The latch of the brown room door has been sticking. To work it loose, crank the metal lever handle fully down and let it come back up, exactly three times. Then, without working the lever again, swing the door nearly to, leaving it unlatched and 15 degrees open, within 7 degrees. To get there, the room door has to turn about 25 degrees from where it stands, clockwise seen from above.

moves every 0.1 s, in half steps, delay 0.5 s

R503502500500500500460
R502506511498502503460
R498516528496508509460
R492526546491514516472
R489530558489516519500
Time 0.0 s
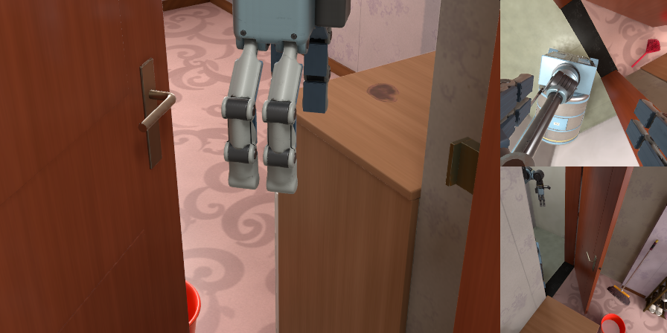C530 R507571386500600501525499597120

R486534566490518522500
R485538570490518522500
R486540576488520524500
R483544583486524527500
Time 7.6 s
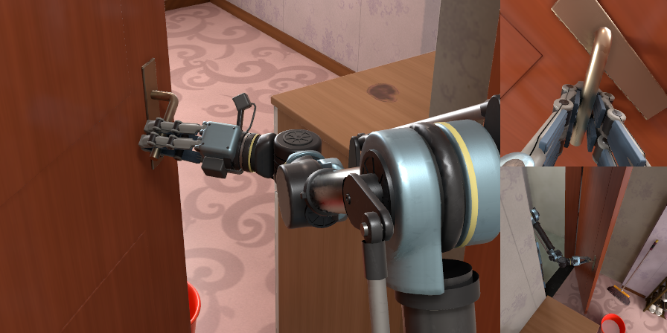C530 R457650539406500533518583553011

R501462491450498519500
R502466494460498516500
R502474497476498510500
R503494500499498502500
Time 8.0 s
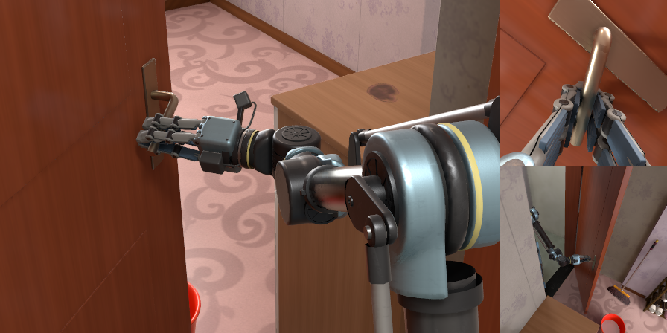C530 R456646538406500534513592537011

R503512500522498493500
R505530503541498487500
R506542509551498482500
R507546515553498481500
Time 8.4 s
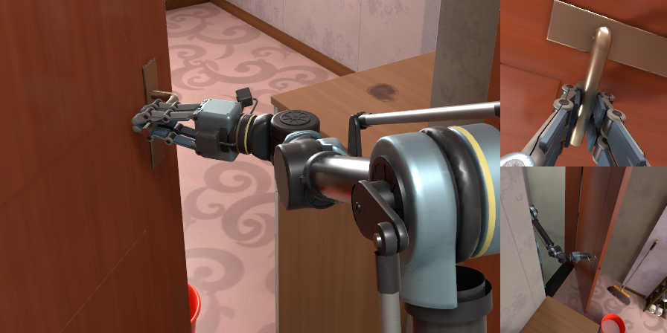C530 R456639536406500534501600502011

R508546520550500481500
R510540521539500483500
R509530519525500488500
R506514509501500498500
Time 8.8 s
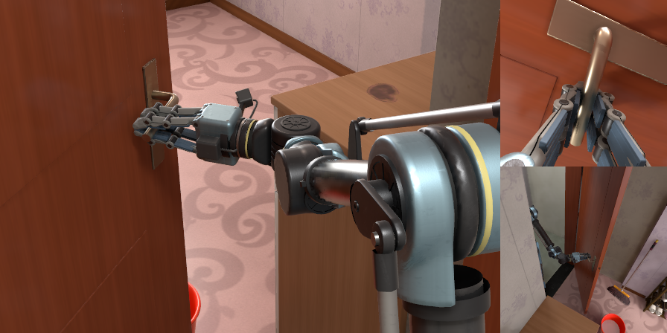C530 R456642536406499534506598519011

R501498498479500505500
R500484493462500512500
R499472487450500516500
R501464488446500518500
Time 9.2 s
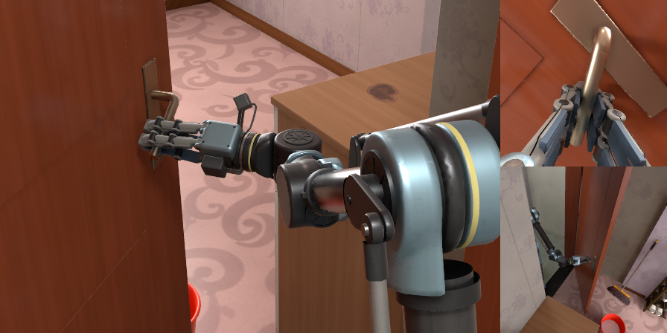C530 R457649539406499533518584552011

R501460491449498518500
R502464494460498516500
R504474498473498510500
R503494500499498502500
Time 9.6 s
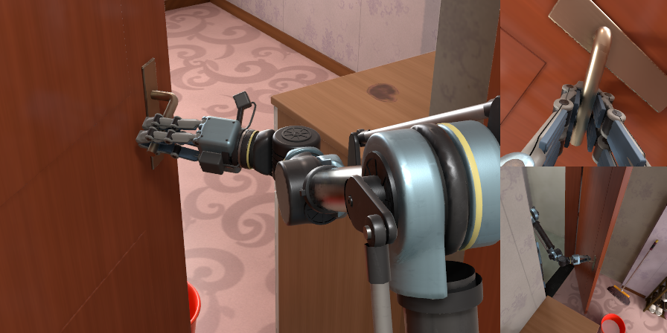C530 R456646538406500534513592538011

R504514501522498493500
R505530503541498487500
R506540509551498482500
R507546515553500481500
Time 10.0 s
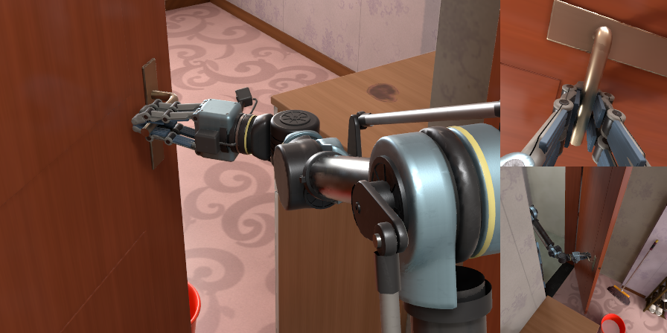C530 R456639536406500534501600503011

R508546520550500481500
R510540521540500484500
R508530520525500488500
R504514508500500497500
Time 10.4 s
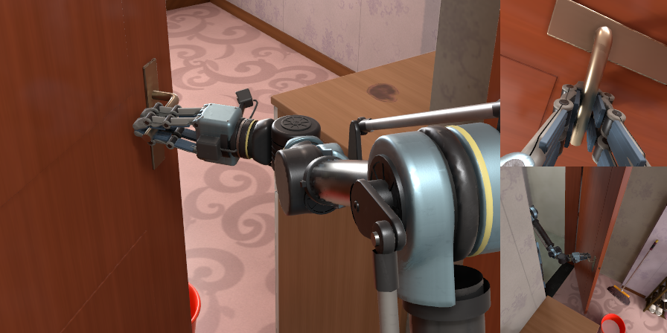C530 R456642536406499534506598519011

R501498498479500505500
R500484490462500512500
R499472487450500516500
R501466488446498518500
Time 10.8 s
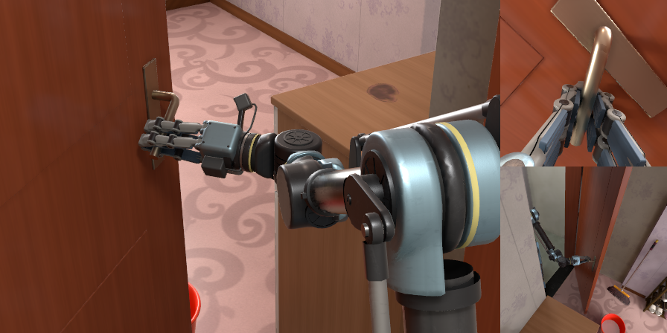C530 R457649539406499533518583552011

R501462491449498518500
R501466496458498515500
R501474498472498512500
R503486500488498506500
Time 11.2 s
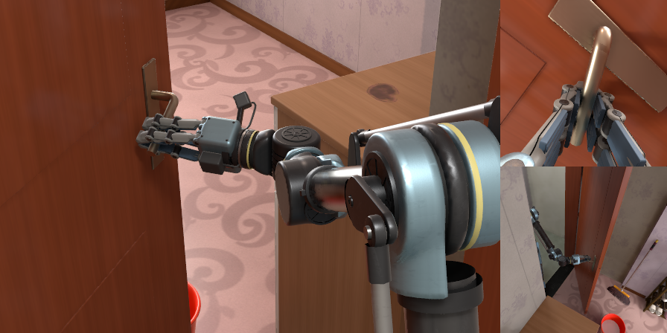C530 R456646538406500534513592537011

hold
hold
hold
R515498496500500500500
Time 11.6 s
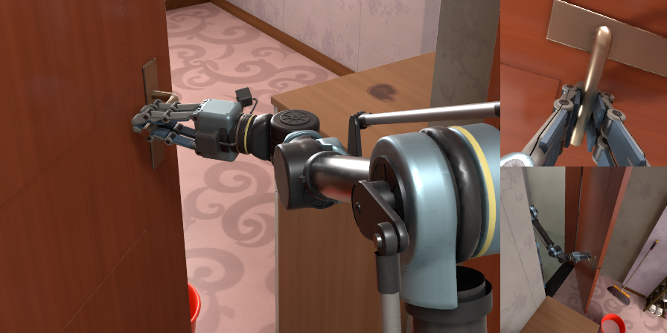C530 R456639536406501534502600503011

R530498489500504500500
R551500480500508500500
R568500469500510500500
R582500460500514500500
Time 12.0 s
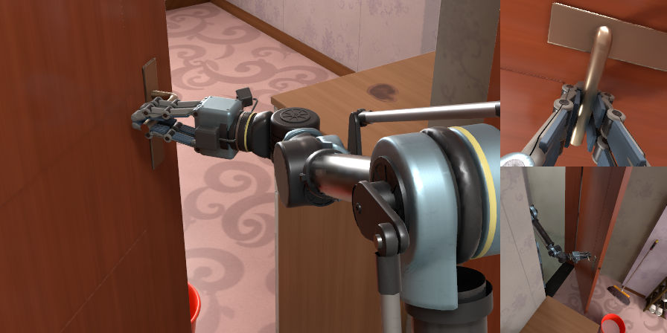C530 R456638536406500534500600499011

R590500455500516500500
R590500451502516501500
R588500447502516501500
R587500446501516498500
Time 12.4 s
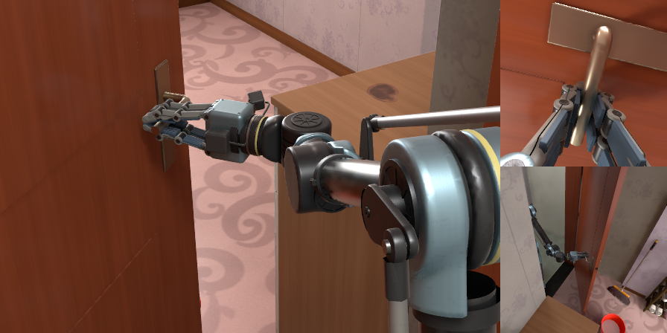C530 R462638533407500538500600499011

R583500444501516498500
R580500441501516498500
R580500439500516500500
R579500436500516500500
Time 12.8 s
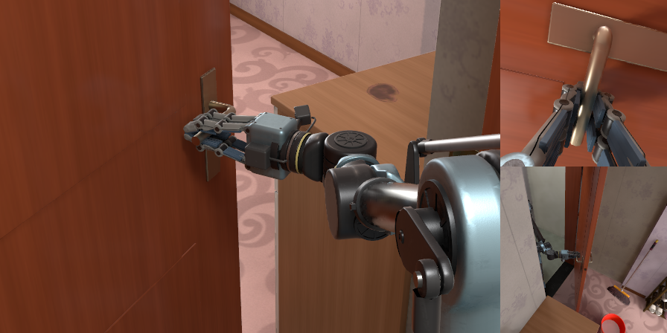C530 R481638523413500549500600500011

R575502435500516500500
R566502441502514501500
R553502449502512501500
R536502466500508500500
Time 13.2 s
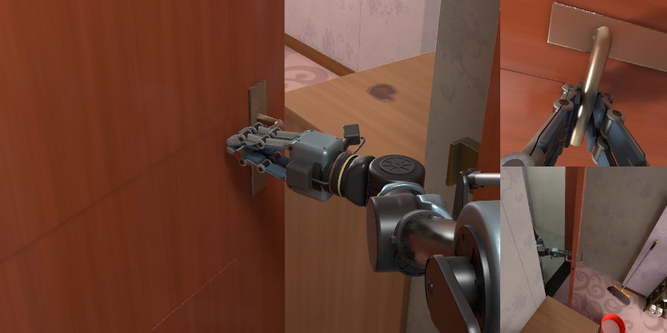C530 R498638511419500559500600499011

R521502481501504498500
R509502494
hold
R502502501
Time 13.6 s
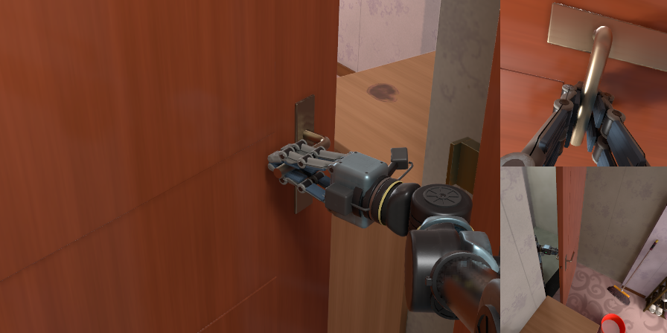C530 R513638498427500568500600500011

hold
R503502500500500500540
R503502500500500500540
R505502496501500498540
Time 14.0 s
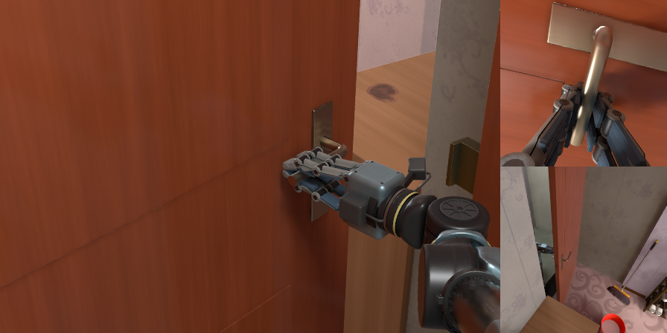C530 R517638493429500570500600500011

R508502489501500498540
R513500478502500501540
R523500460502500501540
R536502442500500500529
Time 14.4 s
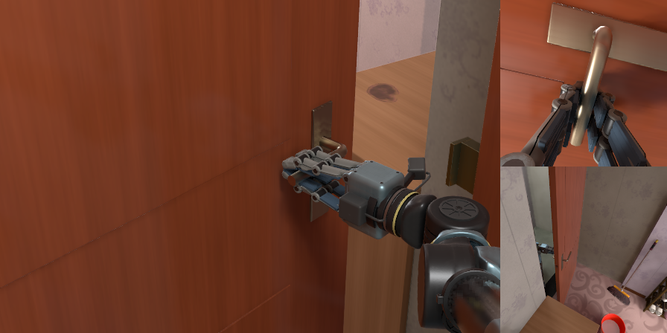C530 R517638494429500570500600499022

R540502428
R542502427
R535502439
R527502458
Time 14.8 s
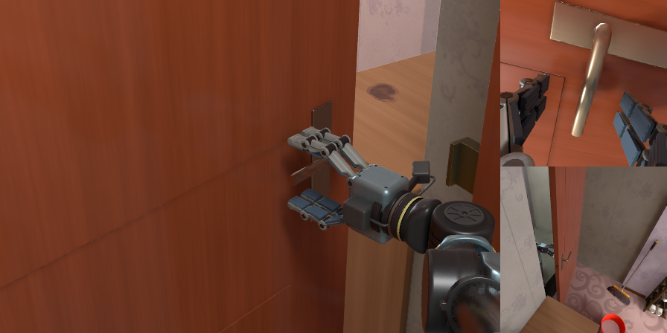C530 R519638490429500570500600500104

R515502479
hold
R502500501
hold
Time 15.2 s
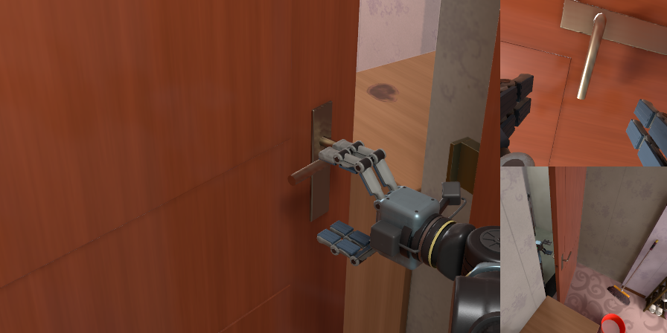C530 R527638476429500570500600500120

hold
hold
hold
hold
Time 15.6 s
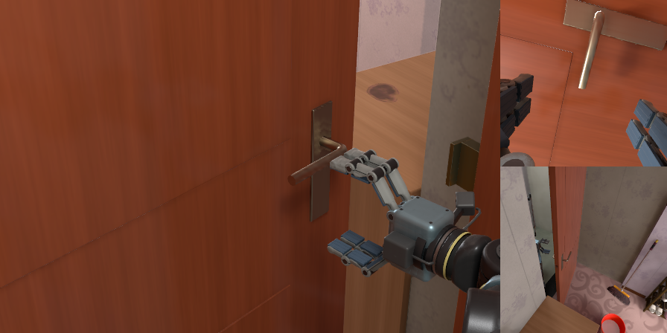C530 R529638472429500570500600500120

hold
hold
hold
hold
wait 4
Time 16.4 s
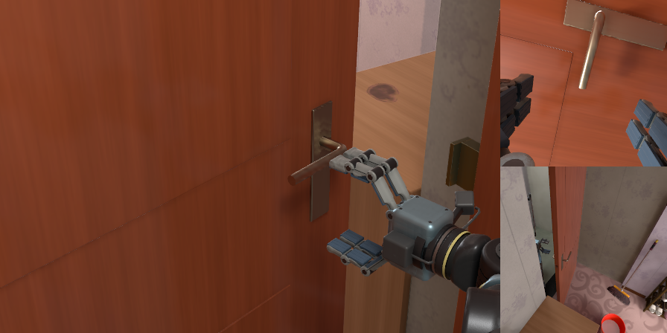C530 R529638472429500570500600500120

hold
hold
hold
hold
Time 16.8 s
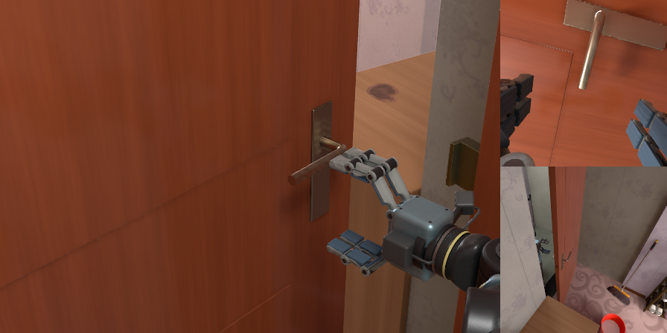C530 R529638472429500570500600500120

hold
hold
hold
hold
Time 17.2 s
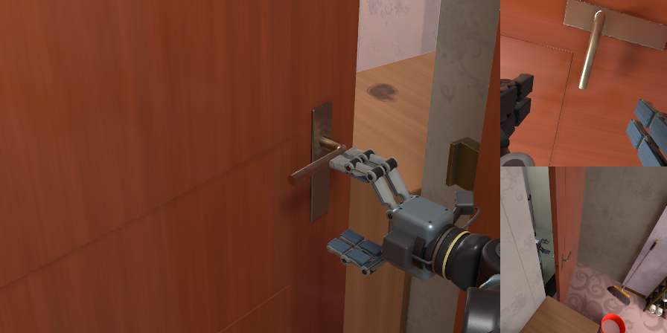C530 R529638472429500570500600500120

done
